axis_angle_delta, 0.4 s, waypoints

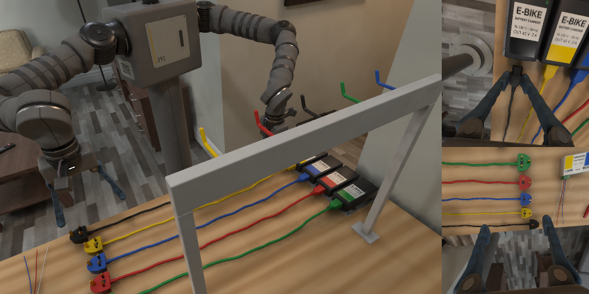R 466 -530 179, 0 0 -100, -21 -98 0, 124. L 569 50 29, 0 0 -100, 96 -29 0, 24. Camera 995 -588 659, -59 54 -60, 70 71 -5

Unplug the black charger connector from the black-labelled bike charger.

right position: 0.0 0.0 0.0; rotation: -0.03 -0.08 -1.00 0.1
left position: 0.0 -0.2 -0.5; rotation: -0.88 -0.31 -0.35 0.1; gripper: 0.0
